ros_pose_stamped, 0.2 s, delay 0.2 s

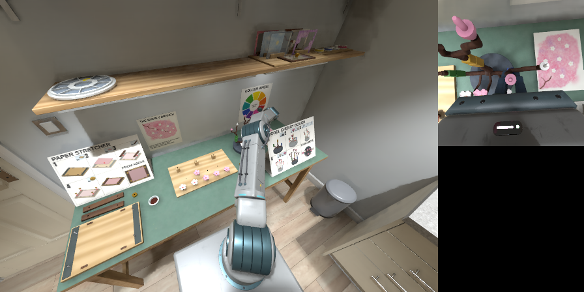R 680 -478 155, 49 2 -87, 5 -100 1, 14. Camera -2 116 812, 66 -29 -69, -41 -91 0
pose: {position: {x: 0.6799, y: -0.4785, z: 0.1545}, orientation: {x: -0.967, y: -0.025, z: -0.252, w: 0.002}}
gripper: {position: 0.0140}

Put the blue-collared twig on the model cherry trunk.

pose: {position: {x: 0.6812, y: -0.4784, z: 0.1427}, orientation: {x: -0.967, y: -0.025, z: -0.253, w: 0.006}}
gripper: {position: 0.0000}
